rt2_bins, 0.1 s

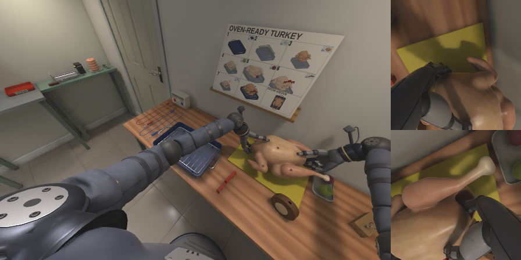R 604 -301 1014, -9 94 -33, 12 -32 -94, 48, tips 13 15 124, 23 78 125, 8 78 126, -10 42 56, -22 41 51. L 638 -139 1004, 9 -96 -28, -17 -29 94, 96, tips 15 -4 124, 21 -119 115, 4 -123 114, -12 -120 113, -28 -114 95. Base. Camera 131 27 1532, 65 25 -72, 35 -94 0

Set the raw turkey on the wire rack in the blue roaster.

0 128 128 129 128 128 128 168 129 128 129 128 128 128 128 128 128 128 129 128 128 129 128 128 128 129 128 128 128 0 128 133 127 128 126 127 128 126 128 128 128 128 128 128 128 128 128 128
